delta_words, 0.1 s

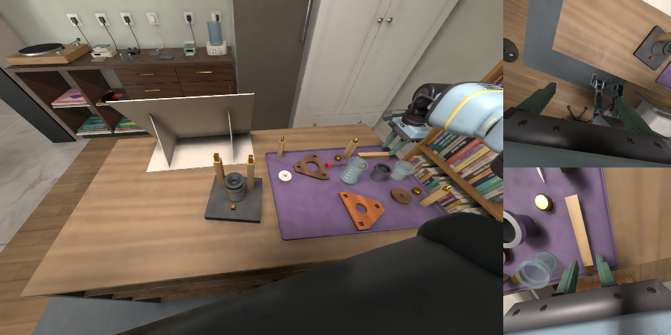R 539 450 481, 0 100 0, -5 0 100, 33. L -343 121 45, 0 100 0, 97 0 26, 110. Base. Camera 504, 0 76 65, 100 0 0

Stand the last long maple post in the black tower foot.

R down 5 L right 0 B500500500
